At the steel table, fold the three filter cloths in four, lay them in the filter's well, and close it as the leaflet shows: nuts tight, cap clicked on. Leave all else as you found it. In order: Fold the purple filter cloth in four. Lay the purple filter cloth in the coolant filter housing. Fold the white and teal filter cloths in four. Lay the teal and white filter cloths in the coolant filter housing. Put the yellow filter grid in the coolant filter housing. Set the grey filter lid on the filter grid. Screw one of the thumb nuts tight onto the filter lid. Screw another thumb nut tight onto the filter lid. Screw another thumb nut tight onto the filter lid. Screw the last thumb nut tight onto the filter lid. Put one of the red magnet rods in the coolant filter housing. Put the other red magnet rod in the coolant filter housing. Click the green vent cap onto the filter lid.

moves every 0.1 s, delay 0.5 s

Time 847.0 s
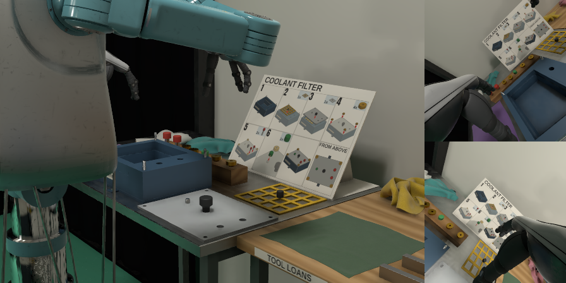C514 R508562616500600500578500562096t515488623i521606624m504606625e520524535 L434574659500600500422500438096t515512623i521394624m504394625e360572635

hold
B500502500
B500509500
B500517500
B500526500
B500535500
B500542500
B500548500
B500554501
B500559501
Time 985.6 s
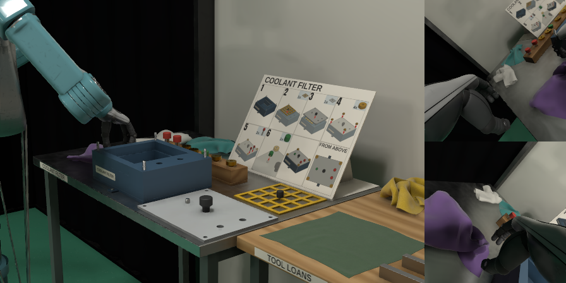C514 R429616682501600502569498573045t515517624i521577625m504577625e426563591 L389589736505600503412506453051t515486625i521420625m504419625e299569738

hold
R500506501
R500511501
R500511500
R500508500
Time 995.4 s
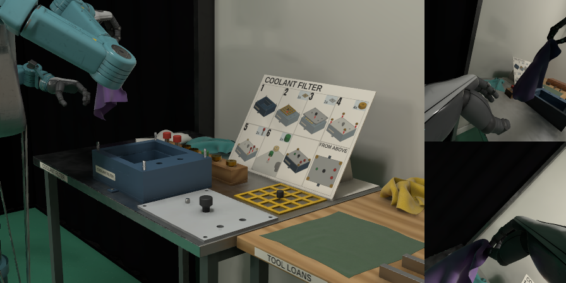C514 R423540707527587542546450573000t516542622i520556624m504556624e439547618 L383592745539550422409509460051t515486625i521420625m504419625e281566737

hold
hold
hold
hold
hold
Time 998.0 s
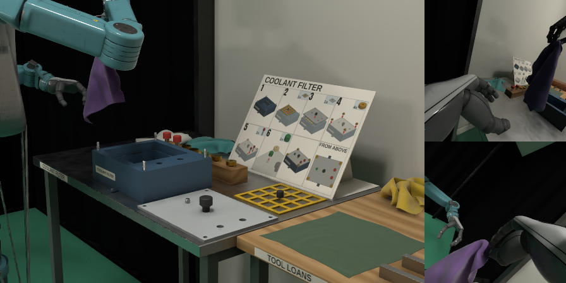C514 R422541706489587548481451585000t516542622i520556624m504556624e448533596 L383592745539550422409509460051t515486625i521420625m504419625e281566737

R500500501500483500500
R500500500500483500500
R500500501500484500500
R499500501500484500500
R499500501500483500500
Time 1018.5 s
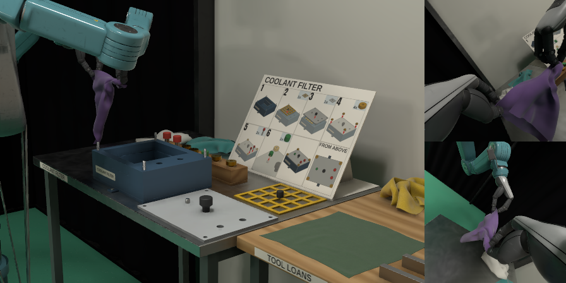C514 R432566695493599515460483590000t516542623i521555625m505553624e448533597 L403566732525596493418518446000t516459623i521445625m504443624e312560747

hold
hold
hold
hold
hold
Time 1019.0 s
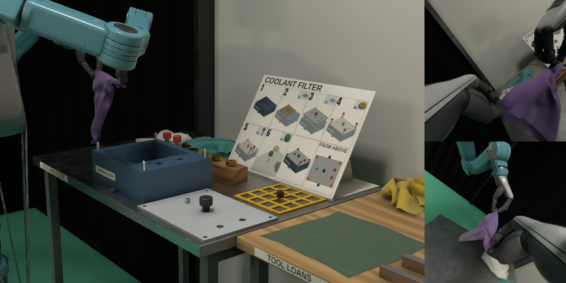C514 R432566695493599515460483590000t516542623i521555625m505553624e448533597 L403566732525596493418518446000t516459623i521445625m504443624e312560747

hold
hold
R500501501500502500500e501497498 L500493498504500496500
R499502501500504500500 L500487497508499492500
R499503501500505500500 L500485496509499490500
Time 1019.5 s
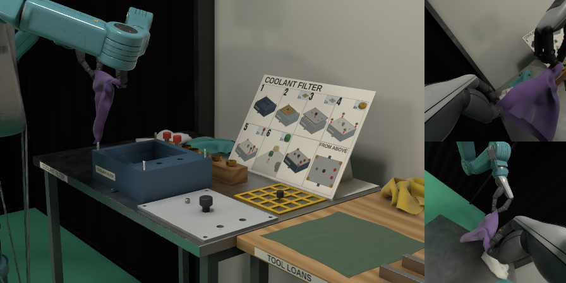C514 R432566695493599515460483590000t516542623i521555625m505553624e448533597 L403566732525596493418518446000t516459623i521445625m504443624e312560747

R499503501500505500500 L500485496510499490500
R499503501501505500500 L500485496510498491500
R498503501501504500500 L501486495509498491500
R498503501500504500500 L501486495509499491500
R499503502500505500500 L500486496510499490500
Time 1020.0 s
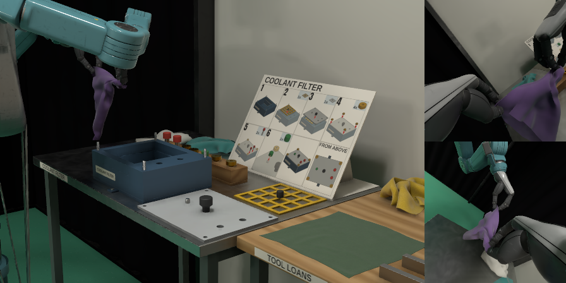C514 R432567696494599515463483591000t516542623i521555625m505553624e448532596 L404563731531595498419525447000t516459623i521445625m504443624e312561747

R499503502500505500500 L500486497510499490500e499501499
R499503501500504500500 L501486497509499491500e500501500
L501491498506499495500e500500499
R500500500500501500500 Le500500499
R500500500
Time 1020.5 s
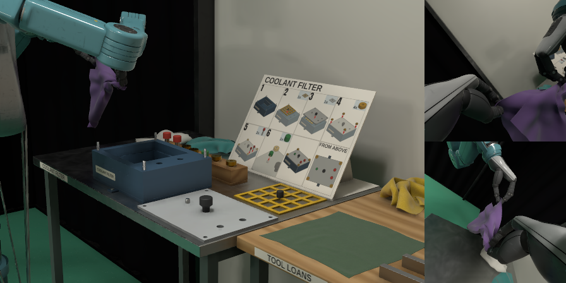C514 R432568696495598517472483594000t516542623i521555625m505553624e448533595 L405554730548586517428550452000t516459623i521445625m504443624e311563745

hold
hold
hold
R499500499 L499499499
hold
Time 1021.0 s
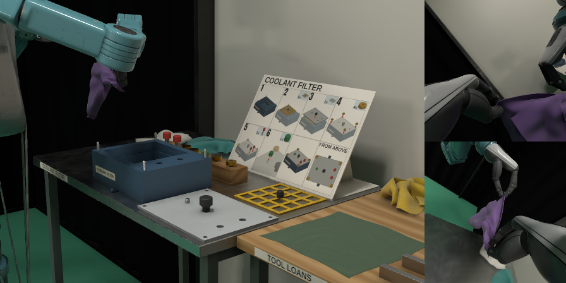C514 R431569697496598517477483596000t516542623i521555625m505553624e447534595 L405549729556578527434562457000t516459623i521445625m504443624e311563744

hold
hold
hold
hold
hold
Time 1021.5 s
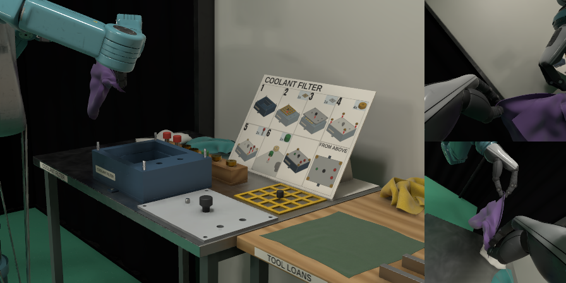C514 R431569696496598517477483596000t516542623i521555625m505553624e447534595 L405549729556578527434562457000t516459623i521445625m504443624e311563744

R523500517 L523500518
R537500529 L537500529
R504500504 L504500504e500499502
R455500465 L463500471e484510493
R437498449 L461498469500500499500e485510492
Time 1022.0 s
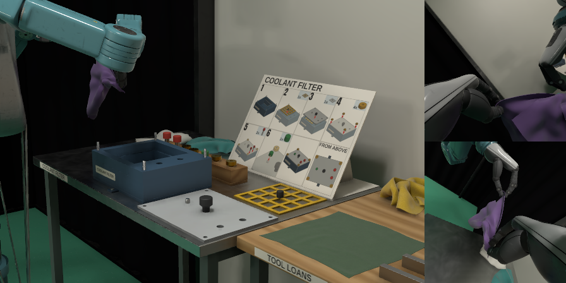C514 R431569696496598517477483596000t516542623i521555625m505553624e447534595 L405549729556578527434562457000t516459623i521445625m504443624e311563744

R460498468 L483499487
hold
R502502502
hold
hold
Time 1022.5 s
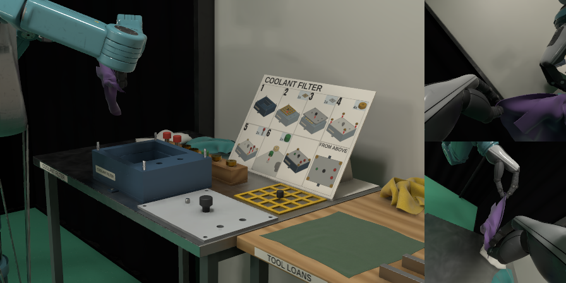C514 R427569693496598517477483596000t516542623i521555625m505553624e447534595 L404549727556578527434562457000t516459623i521445625m504443624e312563745

hold
L501500501
hold
L500499499
hold
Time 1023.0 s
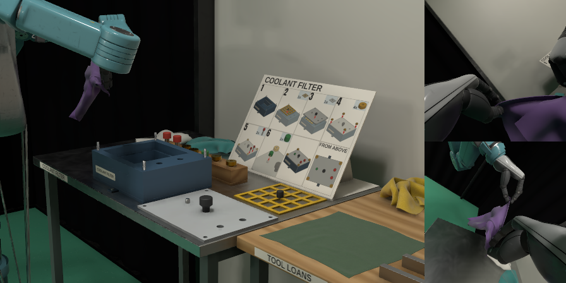C514 R421569688496598517477483596000t516542623i521555625m505553624e446534588 L402549726556578527434562457000t516459623i521445625m504443624e310564744

L500500500
hold
hold
hold
hold
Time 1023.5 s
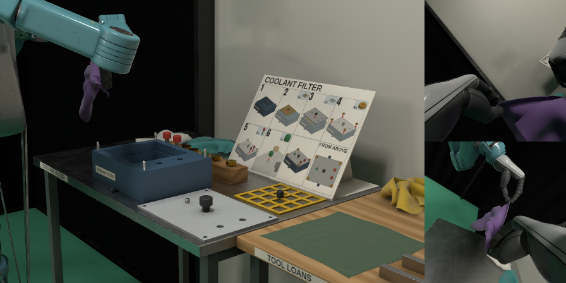C514 R421569688496598517477483596000t516542623i521555625m505553624e446534588 L402549726556578527434562457000t516459623i521445625m504443624e310564743

hold
hold
hold
hold
hold
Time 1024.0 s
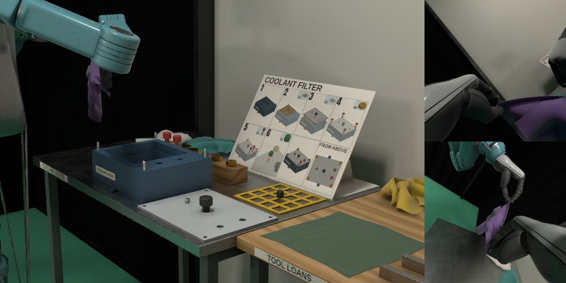C514 R421569688496598517477483596000t516542623i521555625m505553624e446534588 L402549726556578527434562457000t516459623i521445625m504443624e310564743

hold
hold
hold
hold
hold
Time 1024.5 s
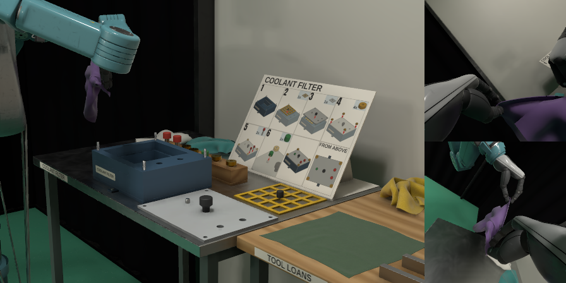C514 R421569688496598517477483596000t516542623i521555625m505553624e446534588 L402549726556578527434562457000t516459623i521445625m504443624e310564743

hold
hold
hold
hold
hold
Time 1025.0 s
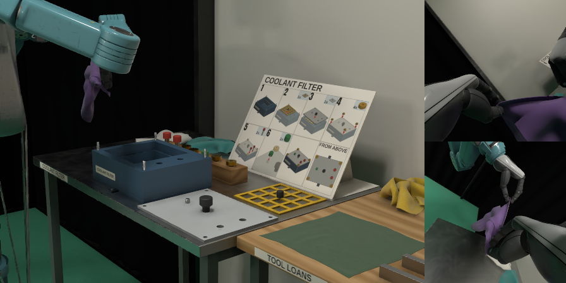C514 R421569688496598517477483596000t516542623i521555625m505553624e446534588 L402549726556578527434562457000t516459623i521445625m504443624e310564743

hold
hold
hold
hold
hold
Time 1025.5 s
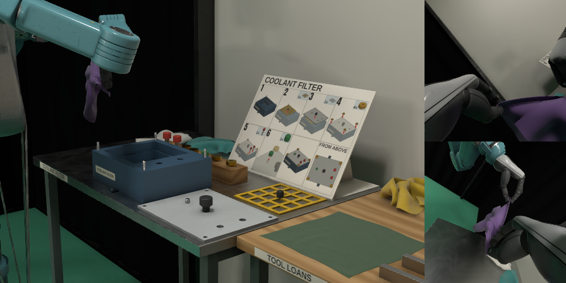C514 R421569688496598517477483596000t516542623i521555625m505553624e446534588 L402549726556578527434562457000t516459623i521445625m504443624e310564743

hold
hold
hold
hold
hold
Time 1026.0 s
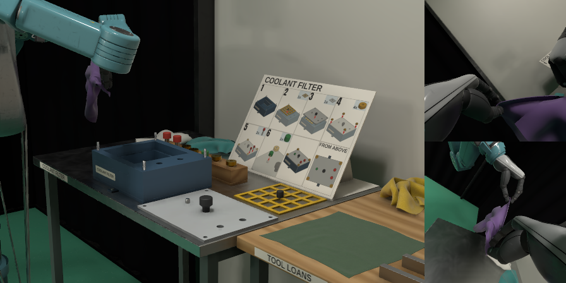C514 R421569688496598517477483596000t516542623i521555625m505553624e446534588 L402549726556578527434562457000t516459623i521445625m504443624e310564743

hold
hold
hold
hold
hold
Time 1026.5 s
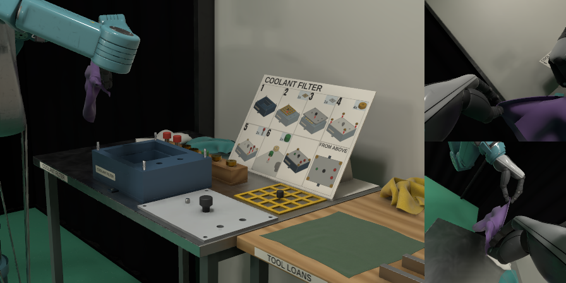C514 R421569688496598517477483596000t516542623i521555625m505553624e446534588 L402549726556578527434562457000t516459623i521445625m504443624e310564743

hold
hold
Rt500506498i500493498m500499500
Rt500497500i500500499m500504500
Rt499492501i500504500m500506501
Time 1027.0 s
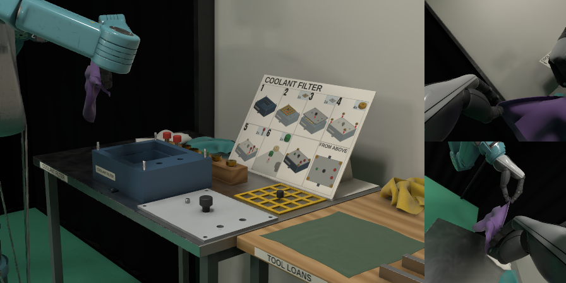C514 R421569688496598517477483596000t516542623i521555625m505553624e446534588 L402549726556578527434562457000t516459623i521445625m504443624e310564743

Rt499491501i500505500m500507501
Rm500504501
Rt500495501i500504501m500504501
Ri500503500
hold
hold
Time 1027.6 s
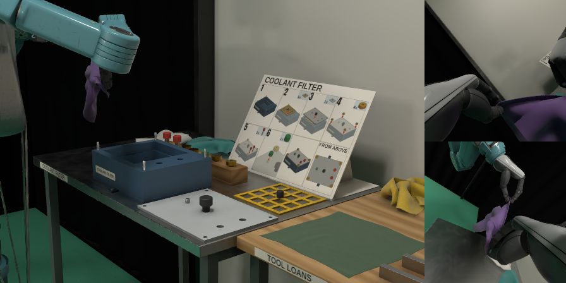C514 R421569688496598517477483596002t516540623i521556625m504556624e446534588 L402549726556578527434562457000t516459623i521445625m504443624e310564743

Rt500498500i500502500m500502500
Rt500497500i500503500m500503500
hold
hold
Rt500498500i500502500m500502500
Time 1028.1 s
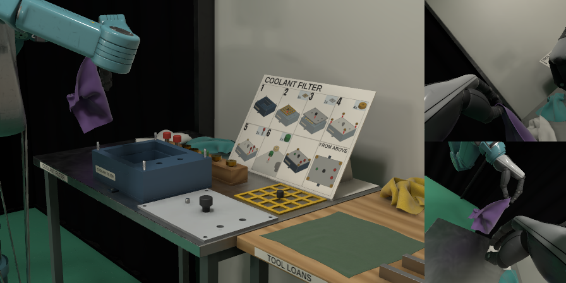C514 R421569688496598517477483596016t515532625i521562625m504562626e446534588 L402549726556578527434562457000t516459623i521445625m504443624e310564743

Rt500497500i500503500m500503500
hold
hold
hold
hold
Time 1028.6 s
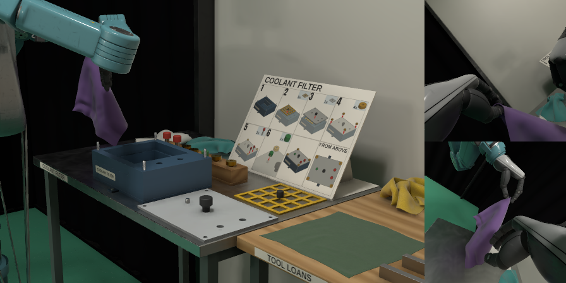C514 R421569688496598517477483596022t515529625i521565625m504565626e446534588 L402549726556578527434562457000t516459623i521445625m504443624e310564743

R501500499500501501500t501497500i500502500m500502500
R504499496499505505500i500503500m500503500
R507498492498508509500i500502500m500502500
R509498490498510511500t500496500i500504500m500504500
R509498490498510512500t500497500i500502500m500502500
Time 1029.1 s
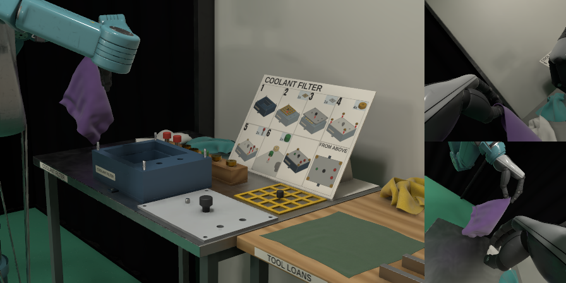C514 R421569688496598517477483596027t515526625i521568625m504568626e446534588 L402549726556578527434562457000t516459623i521445625m504443624e310564743

R509497491498510512500t500494500i500506500m500506500 L502498499500501501500
R509497491499510511500t500498500i500502500m500502500 L504496498499501501500
R509497490499510511500t500494500i500506500m500506500 L505495498499501501500
R508499490499510512500t500498500i500501500m500502500 L505495497499502502500
R508502492501509512500t500495500i500504500m500504500 L506495497499502502500
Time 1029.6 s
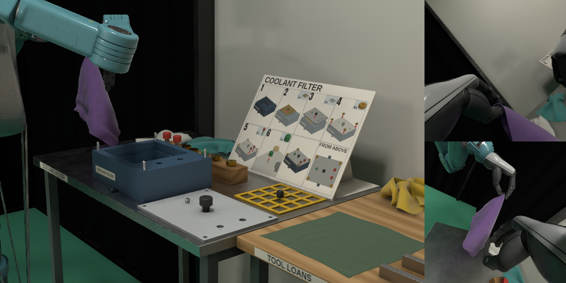C514 R424568686487598516488483598033t515523625i521571625m504571626e446533584 L402549726556578527434562457000t516459623i521445625m504443624e310564743

R507506495502507512500t500498500i500501500m500501500 L506495498499502501500
R506508495503507511500t500497500i500503500m500502500 L506495498499501501500
R506508495504507511500 L505495498499501502500
R507507495504507512500 L505496498499501502500
R506508495504507512500t500499500m500501500 L506496498499502501500
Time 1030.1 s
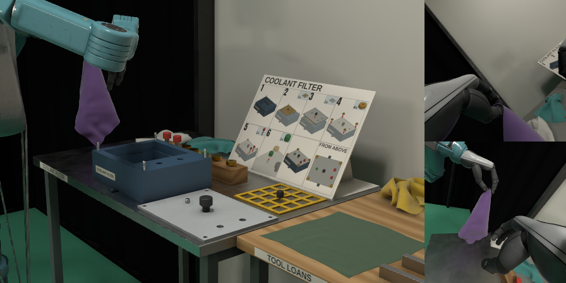C514 R427567681471594517508485599044t515517625i521577625m504577626e444532577 L404548725555580525433560457000t516459623i521445625m504443624e314563744

R506508495504507511500 L506496498499502501500
R506508496504507511500t500499500i500501500m500501499 L505495497499502501500
R506508495504507512500 L505495497499501502500
R505508495504507512500m500501500 L506495498499501502500
R505508495504507511500m500501500 L506495498499502501500
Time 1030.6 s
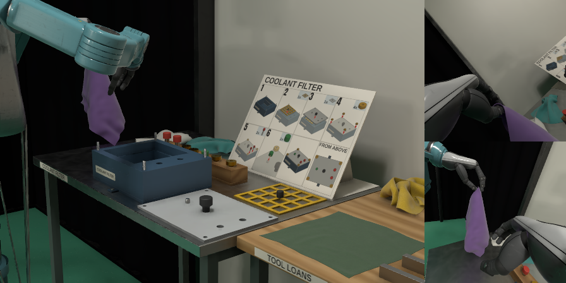C514 R430570678454585526525484596051t515514625i521580625m504579626e441533570 L407545724553582522429557458000t516459623i521445625m504443624e319562744

R506508495504507511500t500499500 L505496498499502501500
R505508495504507512500 L503498499
R505509495504507512500i500501500m500501500
R505509495504507512500
R504508496504507510500
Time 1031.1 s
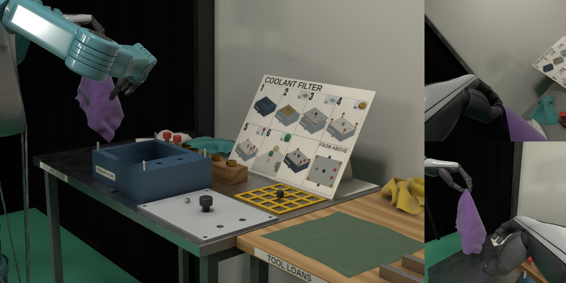C514 R433574676440569540542485589053t515513625i521581625m504581625e437535566 L410543723551584519426554459000t516459623i521445625m504443624e324560743

R502504498502504506500
hold
hold
hold
hold
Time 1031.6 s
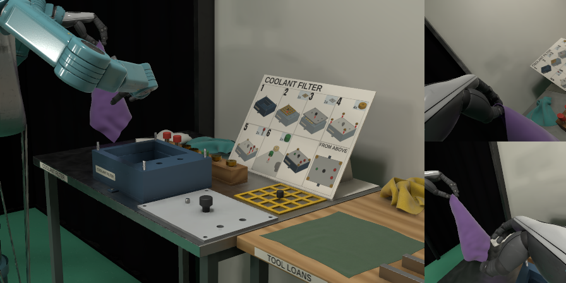C514 R436577674433552553556490582054t515512625i521581625m504582625e432541563 L412542722551584517425553460000t516459623i521445625m504443624e326559744

hold
hold
hold
R499500500 L500501500
Re502497500
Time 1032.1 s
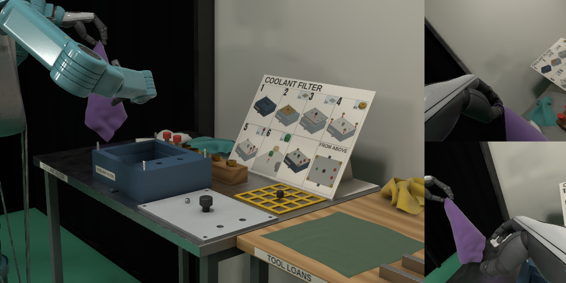C514 R436578674432547556560491580055t515512625i521582625m504582625e431542562 L412542722551584517425553460000t516459623i521445625m504443624e326559744

hold
hold
hold
hold
hold
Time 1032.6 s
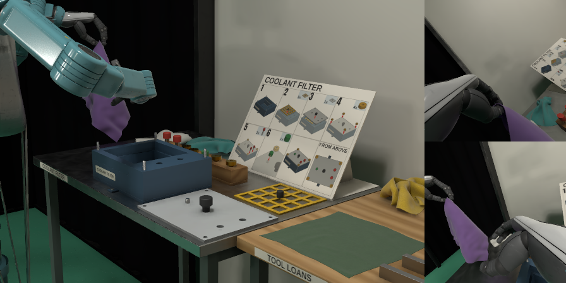C514 R436578674432547556560491580055t515512625i521582625m504582625e431542562 L412542722551584517425553460000t516459623i521445625m504443624e326559743

hold
hold
hold
hold
hold
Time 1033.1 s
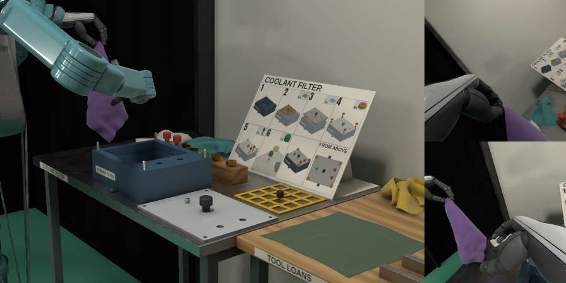C514 R436578674432547556560491580055t515512625i521582625m504582625e431542562 L412542722551584517425553460000t516459623i521445625m504443624e326559743

hold
hold
hold
hold
hold
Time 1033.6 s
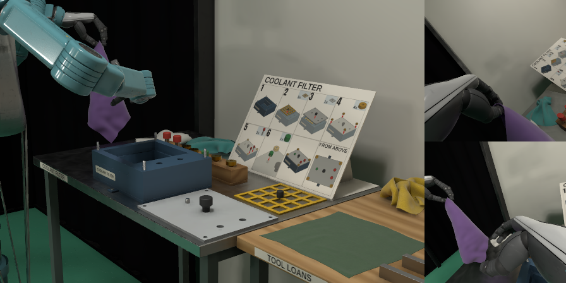C514 R436578674432547556560491580055t515512625i521582625m504582625e431542562 L412542722551584517425553460000t516459623i521445625m504443624e326559743

hold
hold
hold
hold
hold
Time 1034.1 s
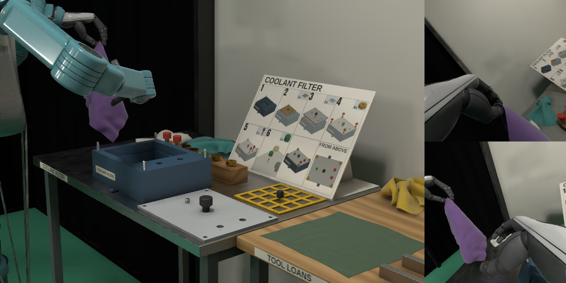C514 R436578674432547556560491580055t515512625i521582625m504582625e431542562 L412542722551584517425553460000t516459623i521445625m504443624e326559743

hold
hold
hold
hold
hold
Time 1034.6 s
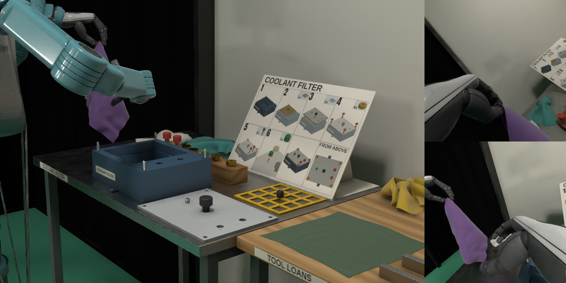C514 R436578674432547556560491580055t515512625i521582625m504582625e431542562 L412542722551584517425553460000t516459623i521445625m504443624e326559743

hold
hold
hold
hold
hold
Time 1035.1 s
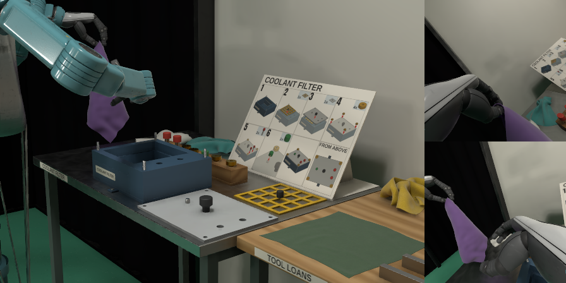C514 R436578674432547556560491580055t515512625i521582625m504582625e431542562 L412542722551584517425553460000t516459623i521445625m504443624e326559743

hold
hold
hold
hold
hold
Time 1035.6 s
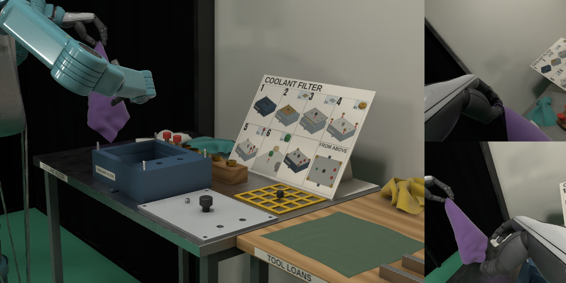C514 R436578674432547556560491580055t515512625i521582625m504582625e431542562 L412542722551584517425553460000t516459623i521445625m504443624e326559743

hold
hold
hold
hold
hold
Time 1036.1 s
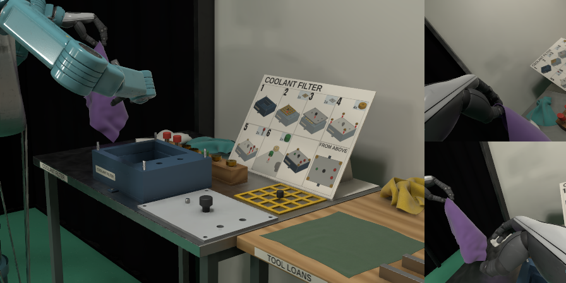C514 R436578674432547556560491580055t515512625i521582625m504582625e431542562 L412542722551584517425553460000t516459623i521445625m504443624e326559743

hold
hold
hold
hold
hold
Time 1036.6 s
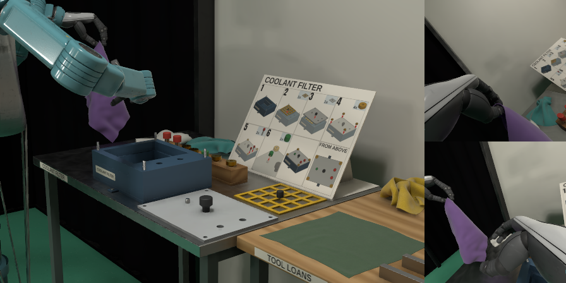C514 R436578674432547556560491580055t515512625i521582625m504582625e431542562 L412542722551584517425553460000t516459623i521445625m504443624e326559743

hold
hold
L501500501501506502500
L502500502501512503500
L502500503501514503500
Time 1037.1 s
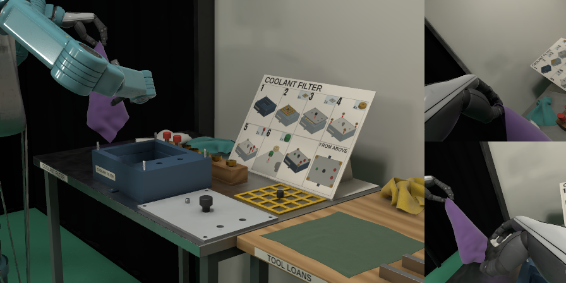C514 R436578674432547556560491580055t515512625i521582625m504582625e431542562 L412542722551584517425553460000t516459623i521445625m504443624e326559743

L502500502501514503500
L502500502501515503500e487487517
L502500503501515503500
L502500503501515502500
L502501502501515503500
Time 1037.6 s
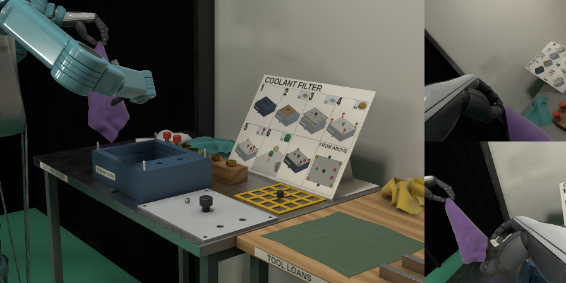C514 R436578674432547556560491580055t515512625i521582625m504582625e431542562 L412542722550585514421552467000t516459623i521445625m504443624e324558746

L502500502501514503500
L502500502501514503500
L502501502501515503500
L502501502501515503500
L501500501501515503500
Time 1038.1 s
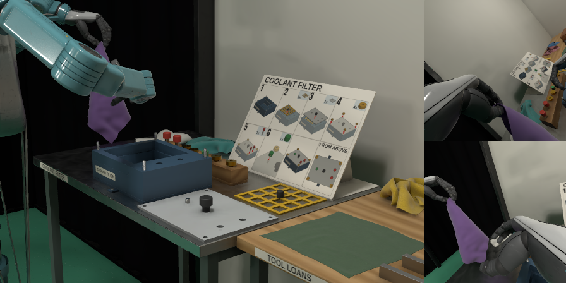C514 R436578674432547556560491580055t515512625i521582625m504582625e431542562 L413542723547588501412547494000t516459623i521445625m504443624e318552754

L500500501502515503500
L500500501502515502500
L500500500502515502500
L500500500502515503500
L501501500502515503500
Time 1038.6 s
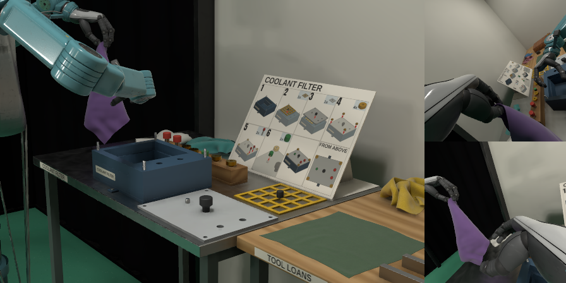C514 R436578674432547556560491580055t515512625i521582625m504582625e431542562 L414543724541591491411542519000t516459623i521445625m504443624e315545759

L501501500501515503500
L500501500502515503500
L500500499502515503500
L500500500502514503500
L500500500502515503500
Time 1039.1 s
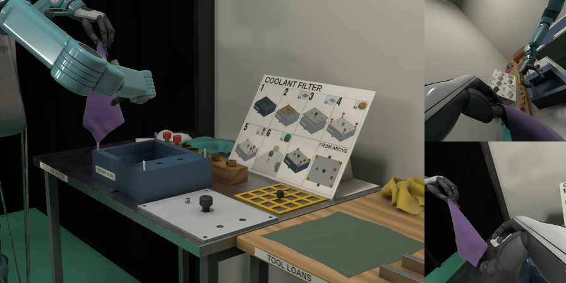C514 R436578674432547556560491580055t515512625i521582625m504582625e431542562 L414543724533593484418536544000t516459623i521445625m504443624e317540761

L500500500502515503500
L501501499502515503500
L501501499502515503500
L499500499503515502500
L498500498503515501500
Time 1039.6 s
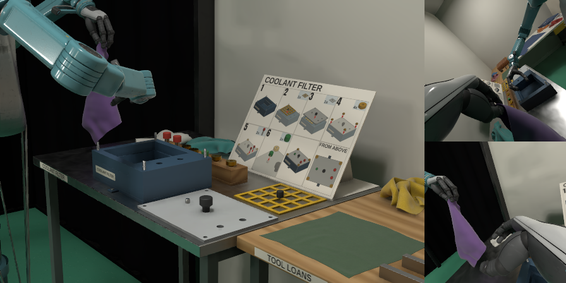C514 R436578674432547556560491580055t515512625i521582625m504582625e431542562 L413543724523595480432530566000t516459623i521445625m504444624e324537761

L498500498504515501500
L498501498504514501500
L499500497503514501500
L498501498503515501500
L498500498504515501500
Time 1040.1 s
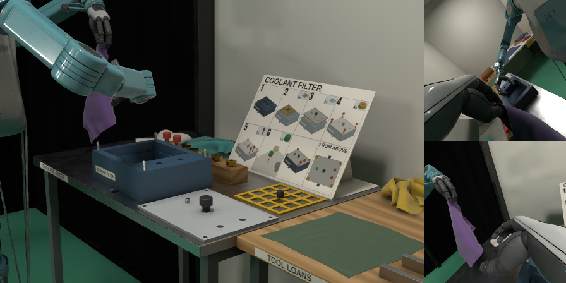C514 R436578674432547556560491580055t515512625i521582625m504582625e431542562 L413544723513597479452525584000t516459623i521445625m504444624e333533758

L498500497504515501500
L498500497504515501500
L498501497503515500500
L498500497503515500500
L498500498504515501500e512486494
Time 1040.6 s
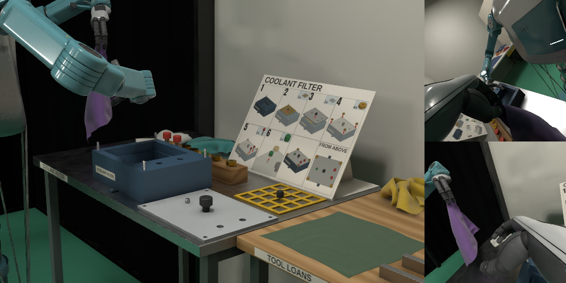C514 R436578674432547556560491580055t515512625i521582625m504582625e431542562 L411544722506598482477519595000t516459623i521445625m504444624e341529755

L498500498504515501500e510481497
L498500498503514501500
L498500498502508500500e505491498
L499500499501503500500
hold
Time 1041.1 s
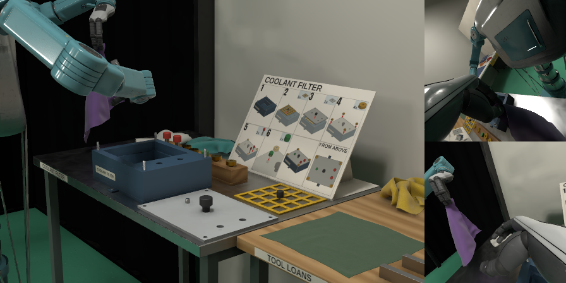C514 R436578674432547556560491580055t515512625i521582625m504582625e431542562 L410544721501599487504513599000t516459623i521445625m504444624e349525751

hold
hold
hold
hold
hold
